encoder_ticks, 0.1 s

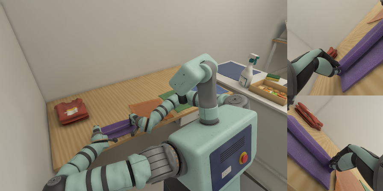R joints 94 15 -84 98 57 -126 149, 547 96 814, 48 -3 -87, 87 -5 49, 0, tips 13 33 105, 18 42 106, 1 42 105. L joints 44 88 -47 124 16 -47 101, 571 303 814, 48 -6 -88, -87 11 -48, 0, tips 12 -31 105, 18 -42 105, 3 -41 105. Torso joints 130. Base. Camera -162 439 1523, 71 -44 -55, -55 -83 -4
3118,2221,1098,3159,2692,609,3739,0,13,33,105,18,42,106,1,42,105,2547,3047,1513,3461,2232,1511,3195,0,12,-31,105,18,-42,105,3,-41,105,130,0,0,2048

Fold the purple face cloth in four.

3118,2220,1099,3157,2693,608,3739,0,13,33,103,18,50,107,3,53,105,2548,3049,1513,3462,2234,1512,3195,0,13,-32,103,17,-50,106,3,-52,105,130,0,0,2048
